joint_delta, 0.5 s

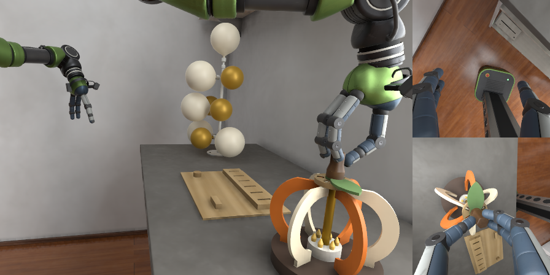R joints 46 37 52 6 -71 161, 482 -648 1000, -31 17 -93, -82 44 36, 14, tips 0 -18 144, 12 10 145, -12 17 147. L joints 30 -18 110 41 -102 71, 345 281 946, 11 -1 -99, 14 -99 2, 126, tips 0 75 145, 12 -74 147, -12 -74 147. Torso joints 814. Camera 44 -842 1098, 62 76 -19, 78 -63 5

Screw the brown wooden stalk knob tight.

R499500498500499502521t500492502i500515502m500508500 L498499502500501501500
